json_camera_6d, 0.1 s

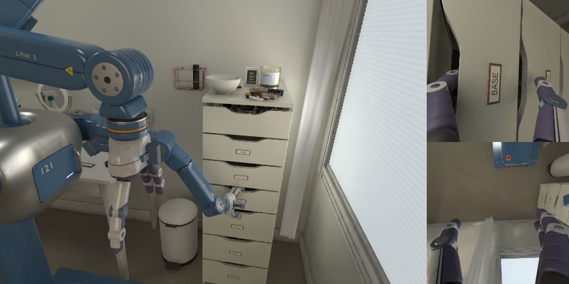R -132 121 440, -2 91 41, 17 -40 90, 126, tips 0 -75 146, 12 74 147, -12 74 147. L 126 284 1184, 53 11 84, -10 99 -7, 115, tips 0 75 146, 12 -57 147, -12 -58 147. Camera 760, 2 -91 -41
{"right": {"position": [-0.132, 0.121, 0.440], "rotation": [-0.985, -0.090, 0.149, 0.173, -0.400, 0.900], "gripper": 0.126, "thumb": [0.000, -0.075, 0.146], "index": [0.012, 0.074, 0.147], "middle": [-0.012, 0.074, 0.147]}, "left": {"position": [0.126, 0.284, 1.184], "rotation": [0.839, 0.047, -0.542, -0.100, 0.993, -0.069], "gripper": 0.115, "thumb": [0.000, 0.075, 0.146], "index": [0.012, -0.057, 0.147], "middle": [-0.012, -0.058, 0.147]}}

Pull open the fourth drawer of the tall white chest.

{"right": {"position": [-0.130, 0.122, 0.440], "rotation": [-0.985, -0.090, 0.149, 0.173, -0.400, 0.900], "gripper": 0.126, "thumb": [0.000, -0.075, 0.146], "index": [0.012, 0.074, 0.147], "middle": [-0.012, 0.074, 0.147]}, "left": {"position": [0.124, 0.292, 1.178], "rotation": [0.838, 0.052, -0.542, -0.101, 0.993, -0.062], "gripper": 0.101, "thumb": [0.000, 0.075, 0.145], "index": [0.012, -0.053, 0.148], "middle": [-0.012, -0.050, 0.149]}}
